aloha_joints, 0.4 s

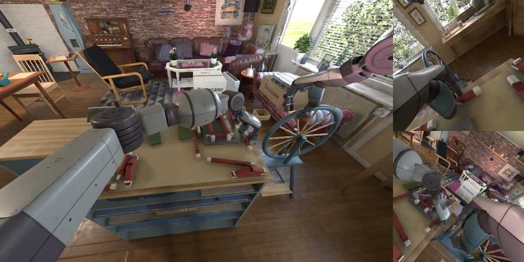R joints 96 88 -56 123 81 -69 27, 600 -421 1133, 0 0 -100, 98 18 0, 30, tips 21 33 153, 29 83 154, 5 83 154. L joints 103 1 -88 71 93 -53 -26, 698 -331 897, 0 0 -100, 1 100 0, 15, tips 21 -40 153, 30 -75 155, 6 -76 154. Torso joints 451. Base. Head -6 42. Camera 214 -9 1415, 74 -8 -67, -11 -99 0
[1.798, 0.021, -1.534, 1.239, 1.616, -0.932, -0.457, 0.13, 0.021, -0.040, 0.153, 0.030, -0.075, 0.155, 0.006, -0.076, 0.154, 1.674, 1.529, -0.969, 2.153, 1.413, -1.211, 0.479, 0.25, 0.021, 0.033, 0.153, 0.029, 0.083, 0.154, 0.005, 0.083, 0.154, 0.451, 0.000, 0.000, 0.000, -0.106, 0.735]

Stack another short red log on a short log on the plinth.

[1.886, 0.072, -1.566, 1.306, 1.534, -0.890, -0.159, 0.00, 0.023, -0.056, 0.148, 0.029, -0.063, 0.151, 0.006, -0.071, 0.153, 1.674, 1.528, -0.969, 2.153, 1.412, -1.212, 0.480, 0.25, 0.021, 0.032, 0.153, 0.029, 0.082, 0.155, 0.005, 0.083, 0.154, 0.451, 0.000, 0.000, 0.000, -0.106, 0.735]
